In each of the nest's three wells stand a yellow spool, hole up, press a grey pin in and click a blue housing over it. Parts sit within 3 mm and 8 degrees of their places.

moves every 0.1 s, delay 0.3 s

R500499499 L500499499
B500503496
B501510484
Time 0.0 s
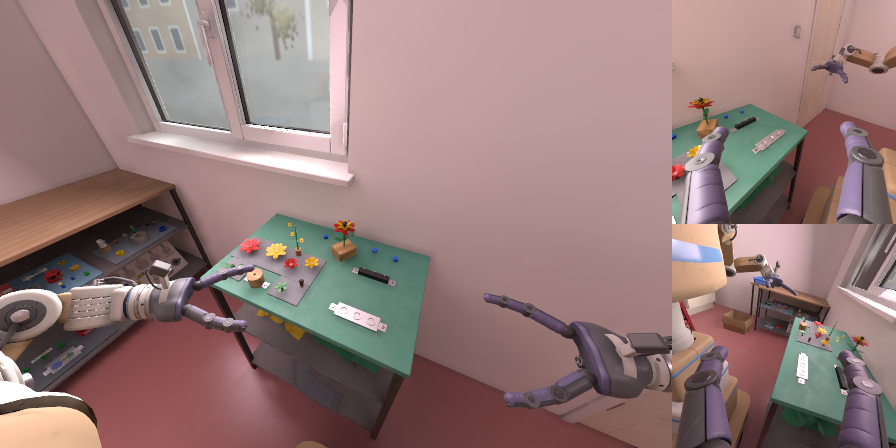C537 R567591293406521527523480595126t500426646i500574647e630577218 L456594318597514521523489403126t500575646i500426647e381590249

B503519468
B505527453
B507534443
B508539435
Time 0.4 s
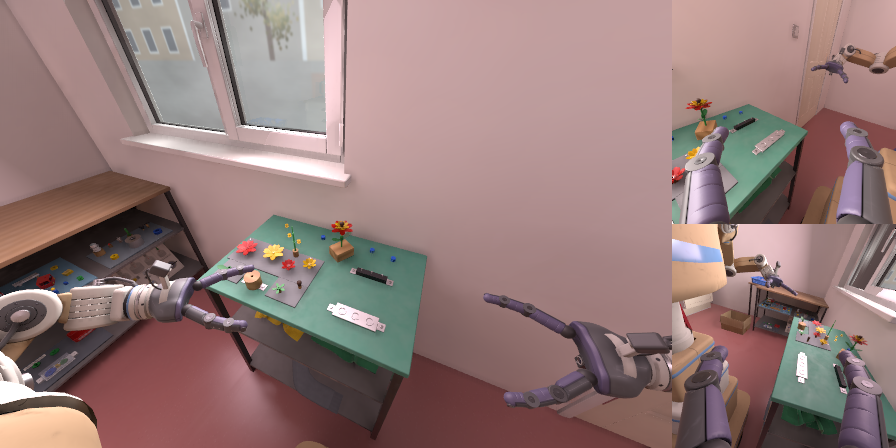C537 R567591294406521527523480595126t500426646i500574647e631577220 L455593319597514521523489403126t500575646i500426647e381590247

B508541431
B508541431
B507539433
B506534441
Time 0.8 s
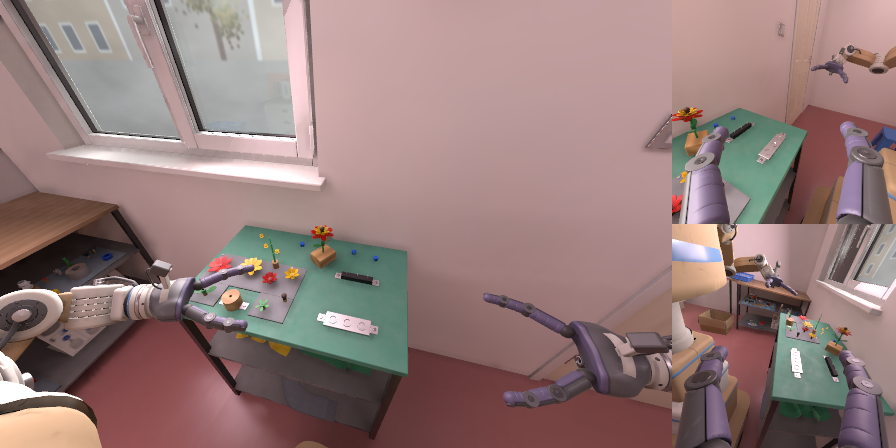C537 R567591293406522527523481595126t500426646i500574647e633577220 L456594319597514521523488403126t500575646i500426647e382590245

B505528453
B504520467
B502510483
hold
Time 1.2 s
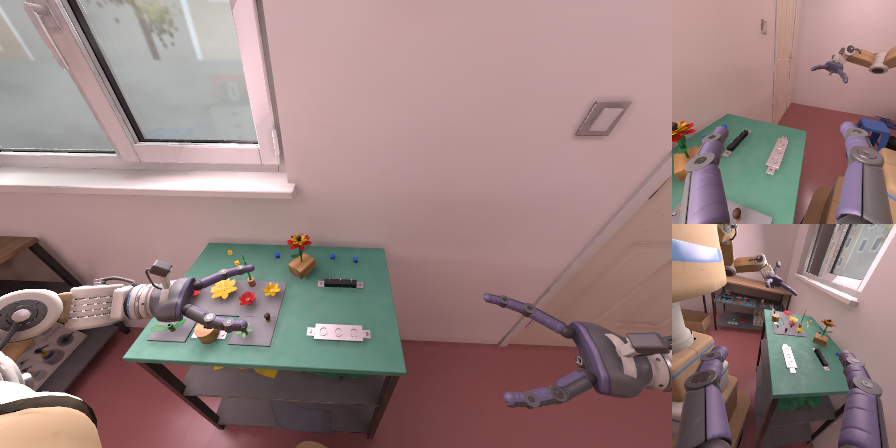C537 R567591293406522528524481595126t500426646i500574647e633577219 L456594319597514521522488403126t500575646i500426647e382590246

hold
hold
hold
hold
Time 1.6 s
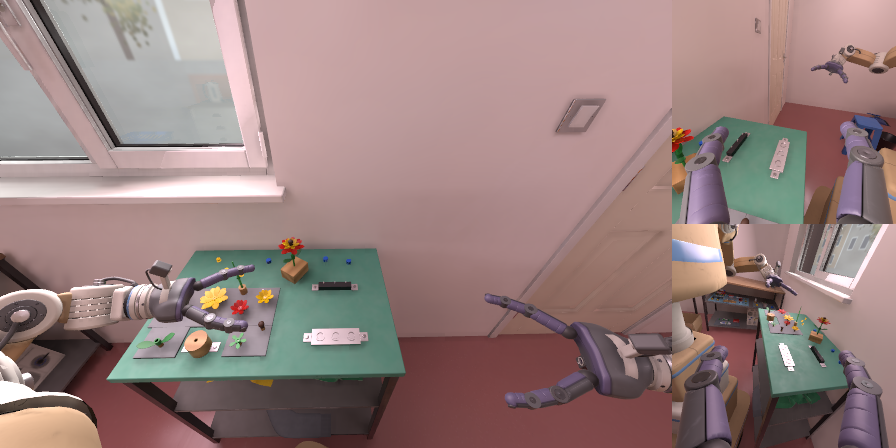C537 R568591293406522528524481595126t500426646i500574647e631577217 L456594318597514521522489403126t500575646i500426647e381590249

hold
hold
hold
hold
hold
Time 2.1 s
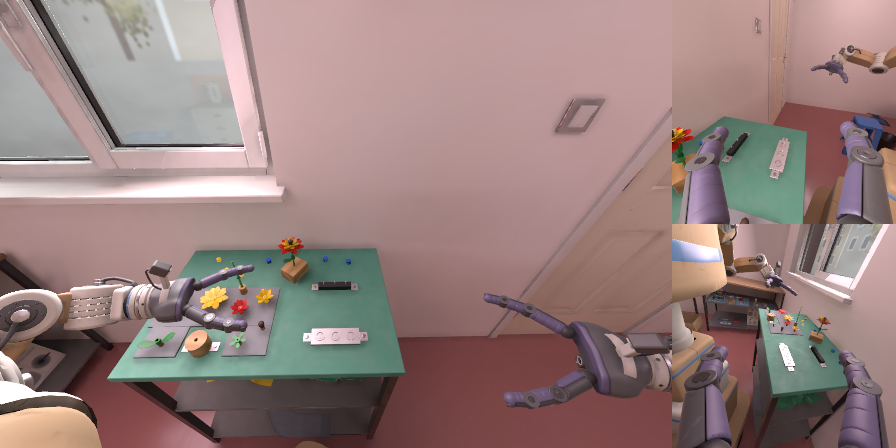C537 R567591293406522527523481595126t500426646i500574647e630577218 L456594318597514521523489403126t500575646i500426647e381590249

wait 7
L501499499501500500500
L504499500503501500500
L508500502506502501500
L513500504510503502500e505506512
L517500504514504502500e508509515
L521500504517505503500e509510518
L526500505520507504500e510510523
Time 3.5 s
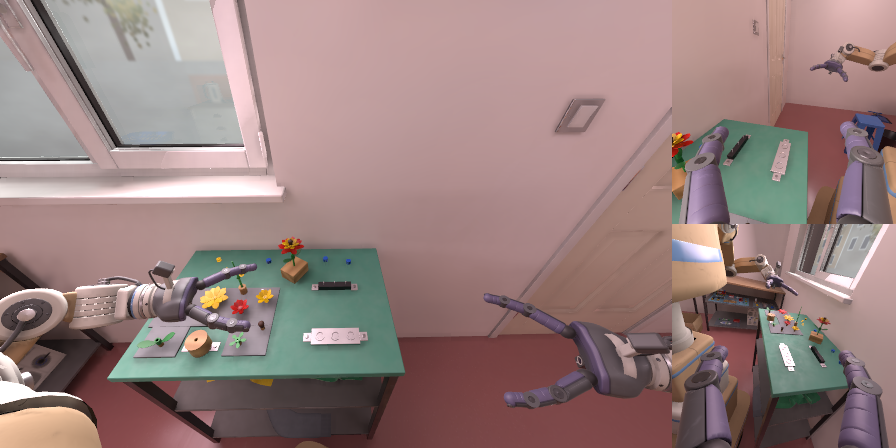C537 R567591293406522527523481595126t500426646i500574647e630577218 L458594319597514520521493403126t500575646i500426647e381591250

L530500506523508504500e511509526
L533499506526509504500e513508529
L537498505530510505500e515508532
L540498503534511507500e516506535
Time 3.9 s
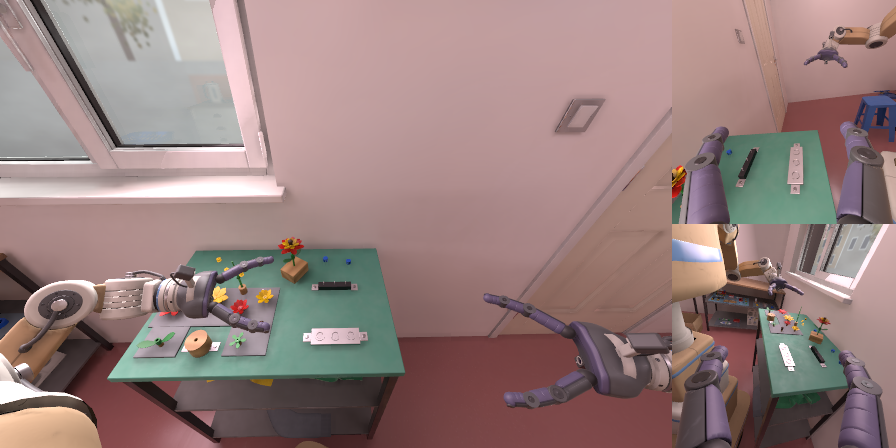C537 R567591293406522527523481595126t500426646i500574647e630577218 L467595321598513516513518403126t500575646i500426647e385595258

L541497502538512508500e517503538
L542496501541514508500
L542497500544516509500
L541498498547517509500
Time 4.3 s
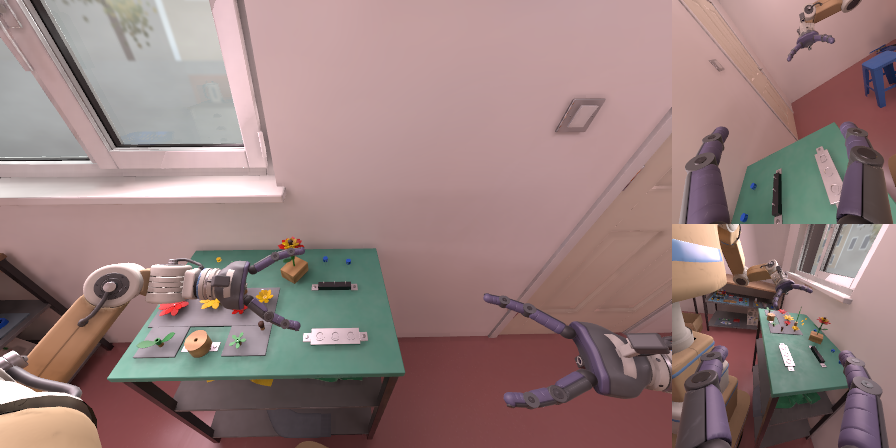C537 R567591293406522527523481595126t500426646i500574647e630577218 L483595324598516507496558419126t500575646i500426647e391598271

L538498497549519509500e521485542
L538498495553522509500e522479544
L536499493555525509500e524476543
L534500489555529507500e527474541
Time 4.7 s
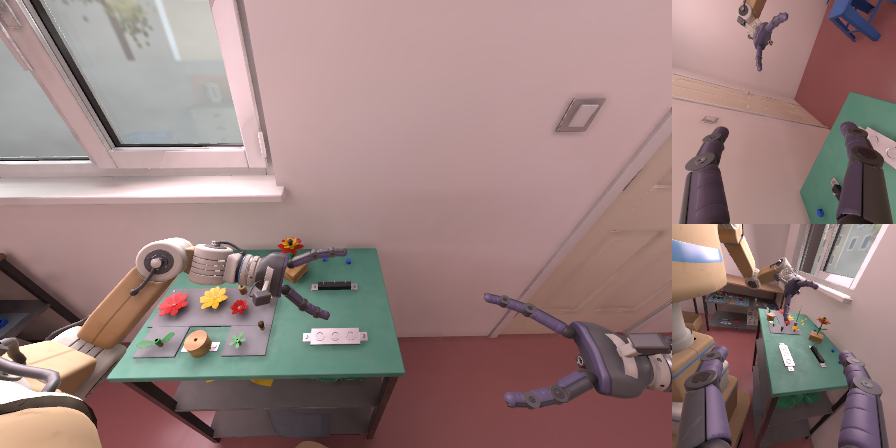C537 R567591293406522528523481595126t500426646i500574647e630577217 L501594324596527498474593474126t500575646i500426647e400597289

L530501487554532506500e527471538
L525503487552534506500e527469534
L521505488552537506500e528465531
L515507492550537506500e526464526
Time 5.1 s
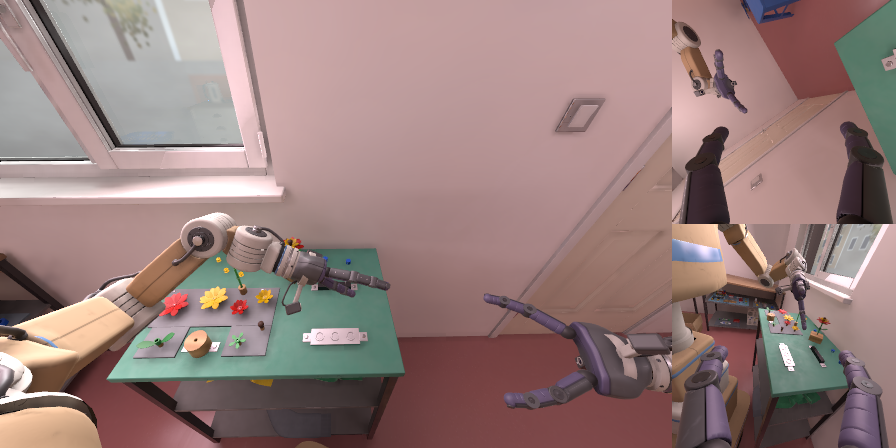C537 R567591293406522528523481595126t500426646i500574647e630577217 L517595321590543491470576558126t500575646i500426647e410587306

L510510497550538507500e524460523
L503511504548537508500e522457520
L498511510546536510500e520457516
L492510517543535511500e518457512
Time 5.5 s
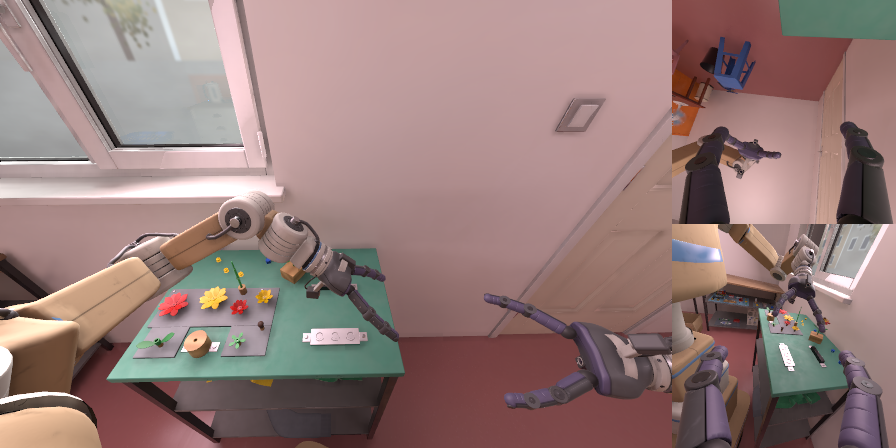C537 R567591293406521527523481595126t500426646i500574647e630577217 L526598316579560485511510599126t500575646i500426647e421573319

L488507523540534513500e516458508
L484505528538532514500e515458505
L482501532536531515500e512459502
L480498534531527516500e510465500
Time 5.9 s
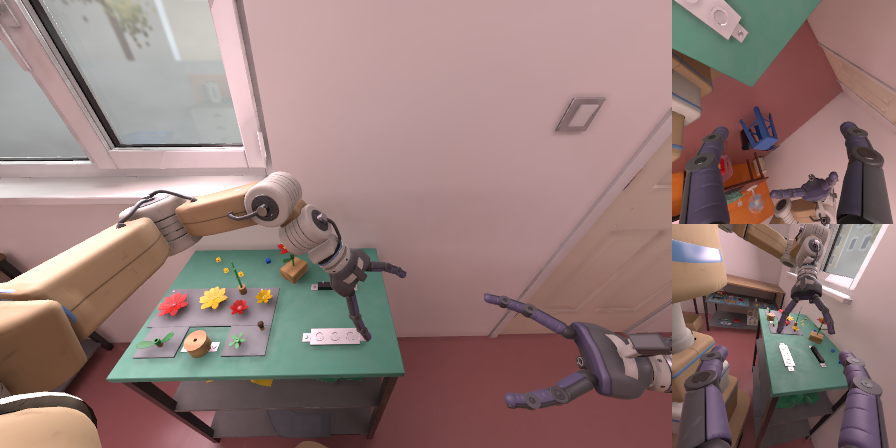C537 R567591293406521527523481595126t500426646i500574647e630577217 L525604321562578494562455564126t500575646i500426647e428555326

Re499498502 L479494534528524517500e510467498
L478492534525522517500e509468496
L478490532521519515500e506472495
L479487529519516514500e504475495
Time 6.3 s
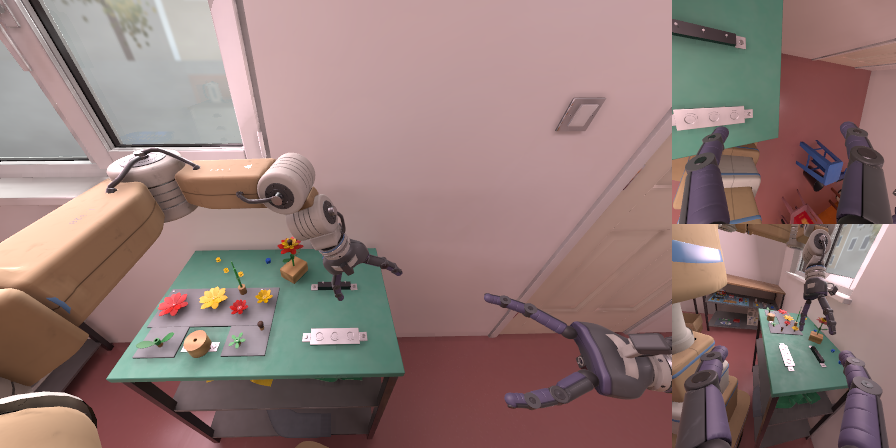C537 R567591293406521527523481595126t500426646i500574647e630577217 L518606335545588514589454504126t500575646i500426647e433539327

L481488524516513513500e504482496
L484489520512510511500e504485496
L487490516509507508500e503487496
L491492510507505506500
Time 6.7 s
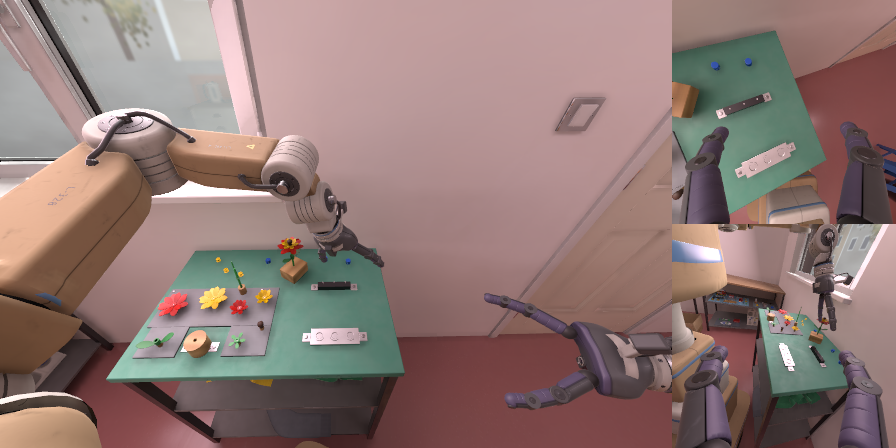C537 R567591293406521527523480595126t500426646i500574647e630577217 L508602350531589532592481465126t500575646i500426647e435525325

L495495505
L497498501501501501500
hold
L499499499
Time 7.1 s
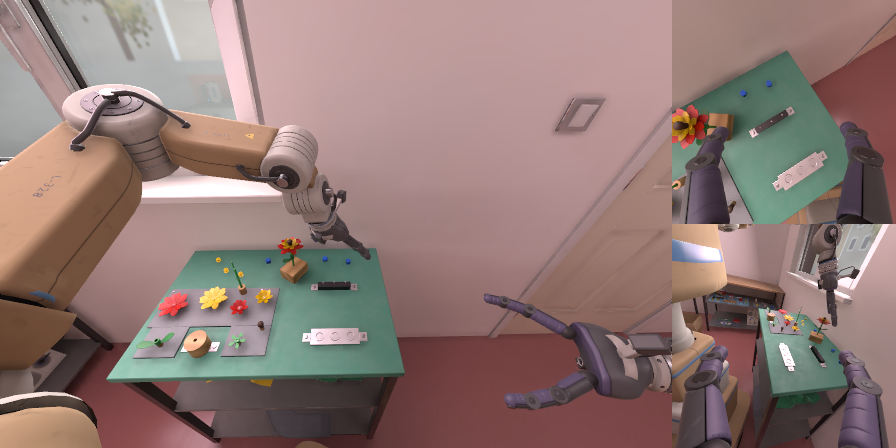C537 R567591293406521527523481595126t500426646i500574647e630577217 L503598358524588542588499452126t500575646i500426647e436520324

hold
R499499499
R499504499e499506503 L499504499e501511502
R498512499e498516504 L499512499e500524504
R498519499e497524504 L498520499e499533505
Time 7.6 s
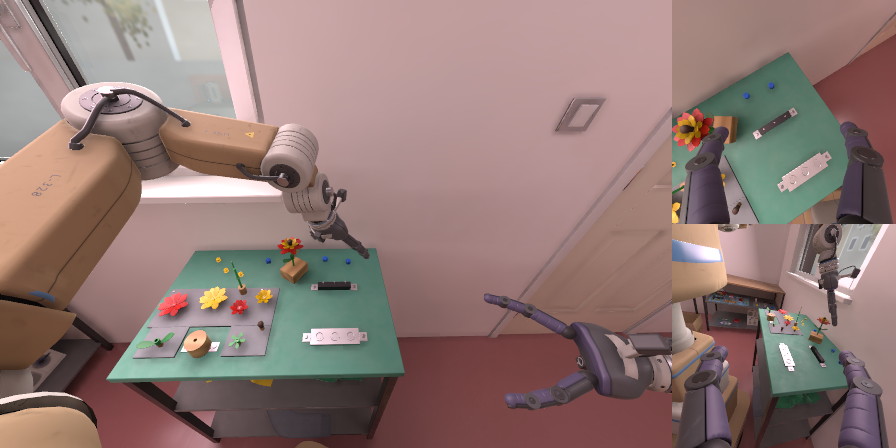C537 R567591293406521527523481595126t500426646i500574647e630577217 L503598358523588542587500451126t500575646i500426647e436519324

R499524500e497525504 L498525500e500535505
R499523499e498524504 L499524499e500533504
R498521499e499523503 L499521499e501530504
R498518499e499522503 L499518499e501528503
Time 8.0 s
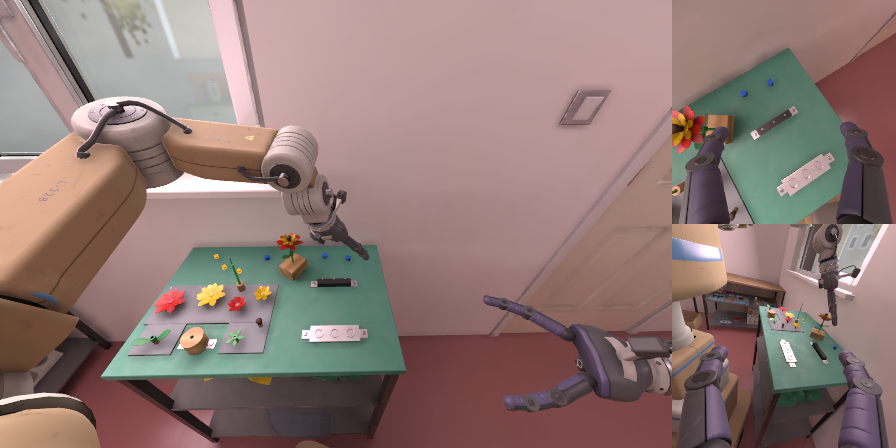C537 R567592292406522527524481595126t500426646i500574647e629577217 L502599358523588542587500451126t500575646i500426647e435522325

R499518499e499522503 L499518499e501528503
R499518499e499522503 L499518499e501529503
R499513499e500521503 L499513499e501526503
R499505499e500514503 L499506499e501519502
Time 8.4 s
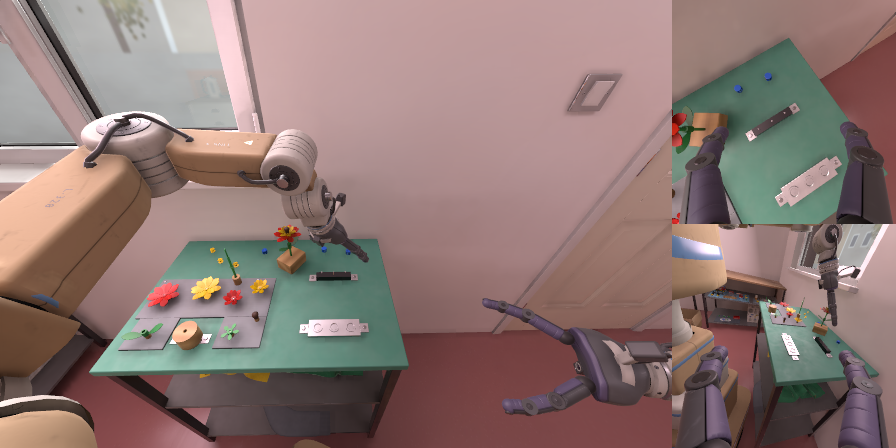C537 R566593292406521527523481595126t500426646i500574647e628578217 L502600357523588542587500451126t500575646i500426647e434526325

hold
L499498499
hold
hold
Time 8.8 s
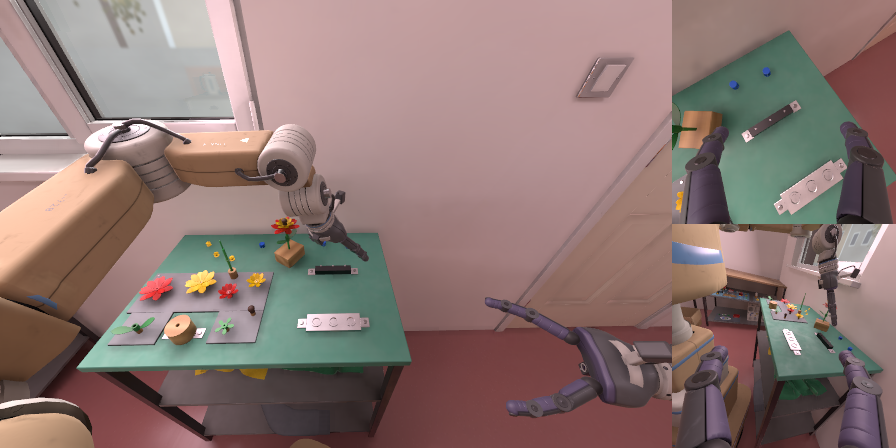C537 R566591291406521528524481595126t500426646i500574647e628580216 L502598356524588542587500451126t500575646i500426647e434529325

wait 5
L498498499
hold
L498498498
hold
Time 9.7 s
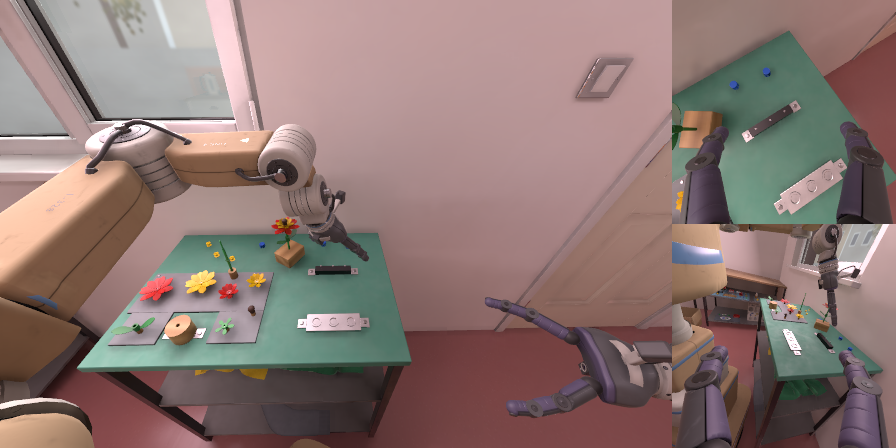C537 R566591291406521527523481595126t500426646i500574647e628580216 L502598356523588542587500451126t500575646i500426647e434530326

hold
L495494500t500495500i500506500e496495499
L489489500500499500500t500488500i500512500e492487497
L478488503500496500500t500488500i500512500e484482495
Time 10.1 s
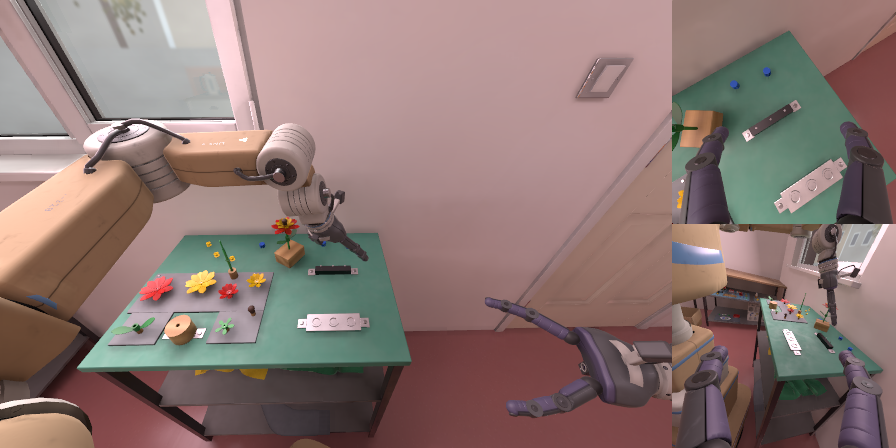C537 R566591291406521527523481595126t500426646i500574647e628580216 L502598356523588542587500451126t500575646i500426647e433530326

L467490507500493500500t500490500i500511500e478479492
R498499499 L459494511500490500500t500493500i500511500e475479490
L454497513499487500500t500495500i500511500e475486491
L451498514499485500500t500495500i500511500e474496493
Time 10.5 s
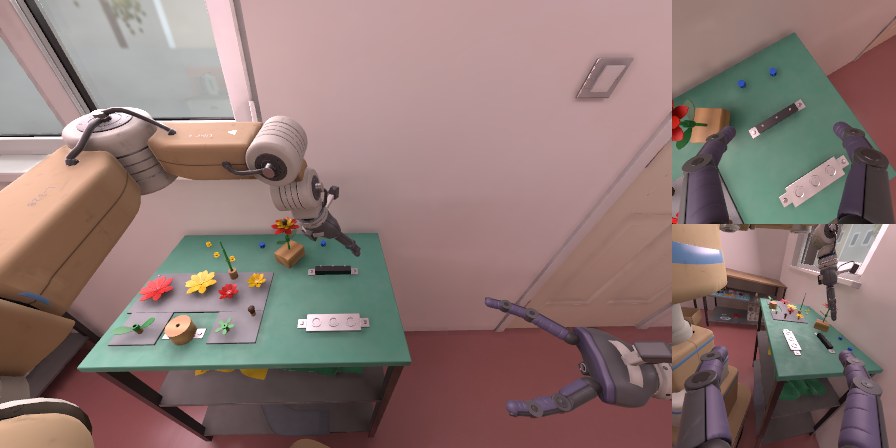C537 R566591291406521527523481595126t500426646i500574647e628580216 L497595357522588543589500454111t500564646i500437647e429525324

L450499514500486501500t500494500i500511499e473498492
L450499514500487501500t500493499i500511494e474496490
L449499515499487500500t500492500i500512490e474500490
L449501515499486500500t500492499i500513485
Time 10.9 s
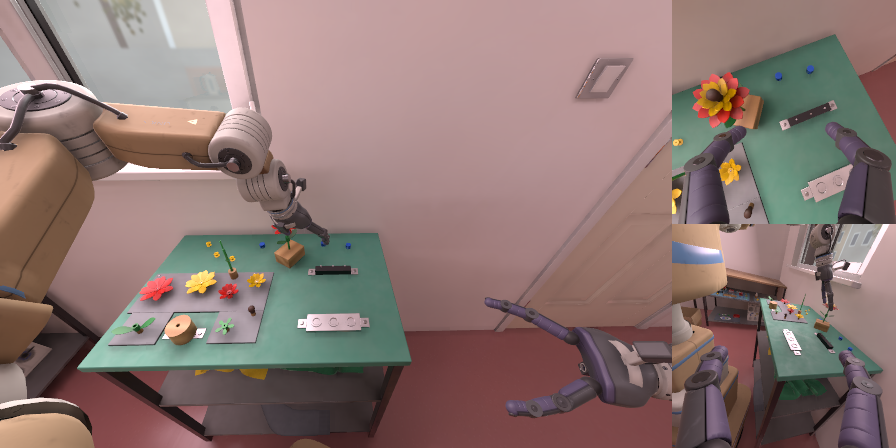C537 R566591291406521527523480595126t500426646i500574647e628580216 L478593362515588546596499470091t500557646i500449647e417519320

L450504514500486501500t500492497i500511489
L451507513500487501500t500492493i500510493
L452511513500489501500t500492491i500510498
L453516513500490500500t500488487i500506499
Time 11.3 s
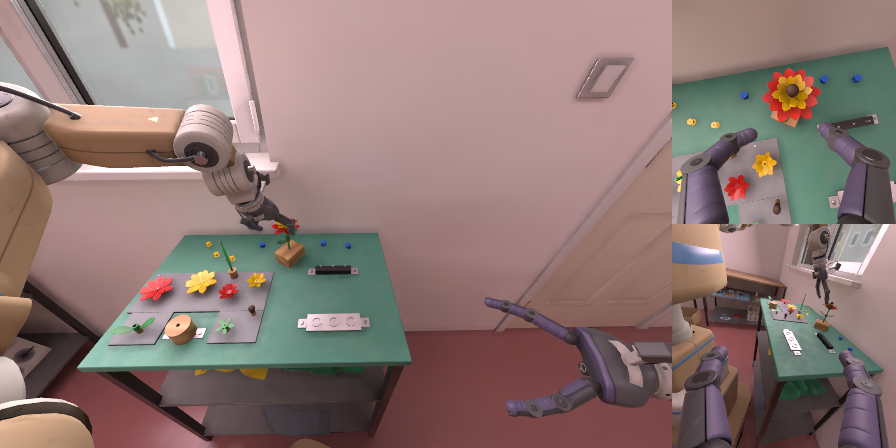C537 R566591291406521527523481595126t500426646i500574647e628580216 L456593369506588546599499490067t500548646i500464638e405519316

L454519512499490500500t500489490i500506499
L454522511499489500500t500491494i500504500
L456523509500488501500t500494498
L457524507500489500500t500495499i500502500
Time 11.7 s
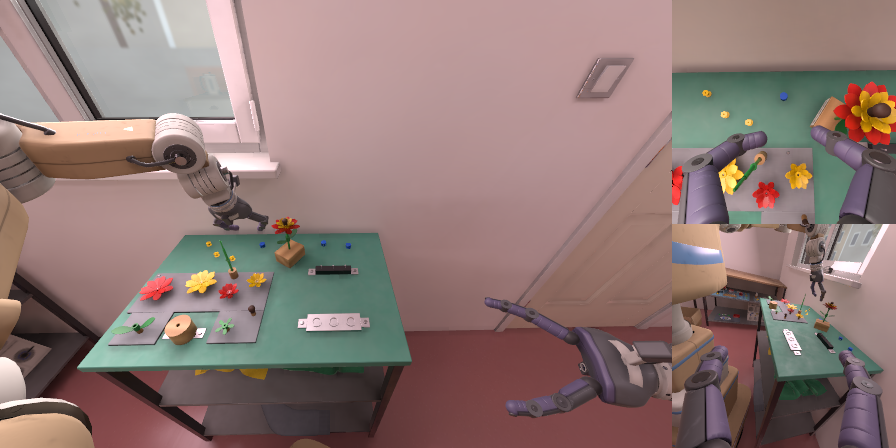C537 R566591291406522527523481595126t500426646i500574647e628580216 L436599375497589546600500507044t500536636i500476631e396525312

L460525504500491500500t500495500
L465525502500493500500t500495499i500503499
L472523501500494500500t500490497i500513494
L480520501500495500500t500498499i500505498
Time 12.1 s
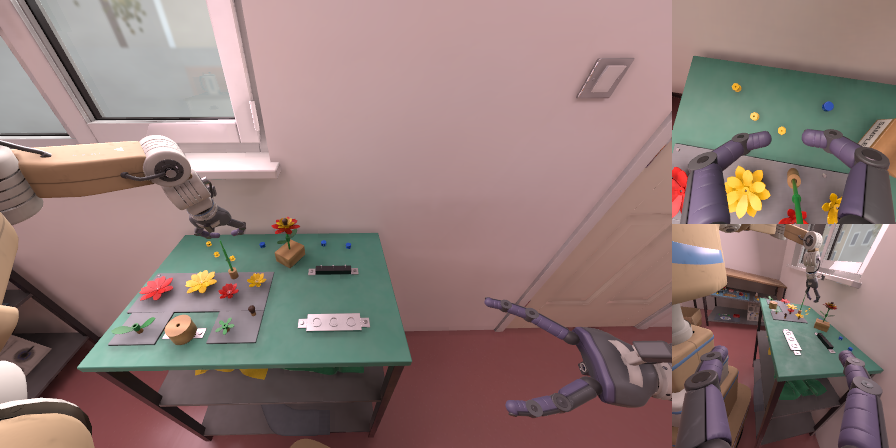C537 R566591291406522527523481595126t500426646i500574647e628580216 L416609380490589543597500523030t500526630i500479631e390531310

L489518502500498500500t500492496i500513493
L496513502t500503502i500493503
L499508501
L500502500
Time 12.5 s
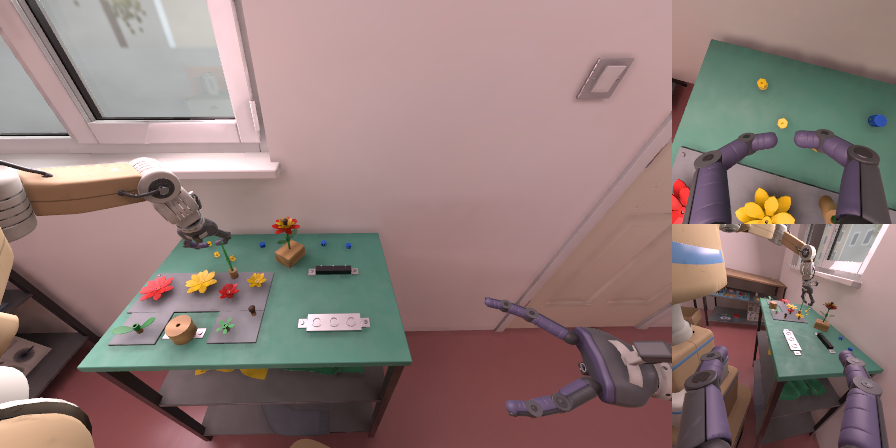C537 R566591291406522527523481595126t500426646i500574647e628580216 L403620381486590541595500532014t500518628i500487627e388537308

hold
hold
hold
hold
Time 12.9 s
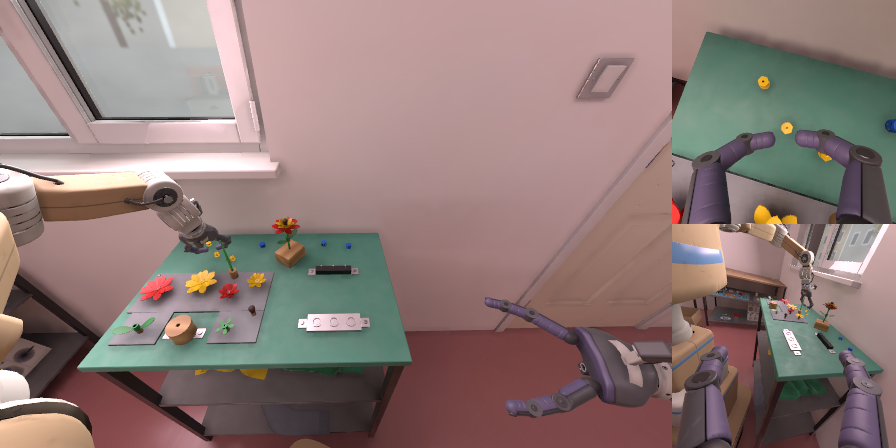C537 R566591291406522527523481595126t500426646i500574647e628580216 L402625382486590541595500532021t500520630i500482630e388538309

L501498499
hold
L501498499
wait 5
L500504500
L500510502
L499514503
